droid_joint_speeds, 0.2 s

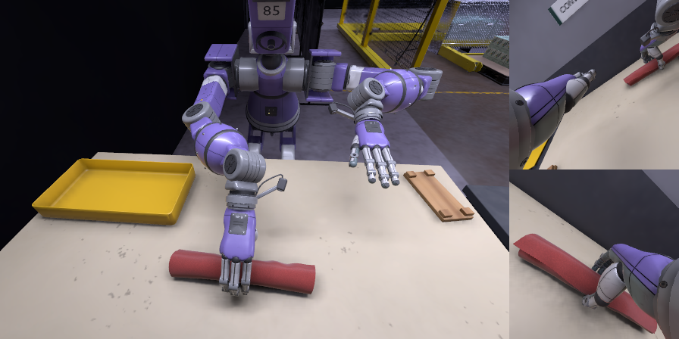R joints 116 4 -68 47 36 -63 46, 776 -8 23, 21 0 -98, 98 -1 21, 57, tips 15 12 125, 21 84 126, 4 85 125, -13 86 122. L joints 134 75 -90 131 43 -63 68, 556 250 113, 44 0 -90, -90 0 -44, 30, tips 56 -104 75, 27 -143 97, 4 -154 102, -18 -145 98. Torso joints 304. Base. Camera 997 48 507, -75 -10 -66, -12 99 -2

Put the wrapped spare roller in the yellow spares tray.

[0.00, 0.00, 0.00, -0.01, 0.00, 0.00, 0.00, 0.38, 0.001, 0.010, 0.000, 0.000, -0.007, 0.000, 0.000, -0.010, 0.000, 0.000, -0.006, 0.000, 0.00, 0.00, 0.00, 0.00, 0.00, 0.00, 0.00, 0.70, 0.000, 0.000, 0.000, 0.000, 0.000, 0.000, 0.000, 0.000, 0.000, 0.000, 0.000, 0.000, 0.000, 0.000, 0.000, 0.00]
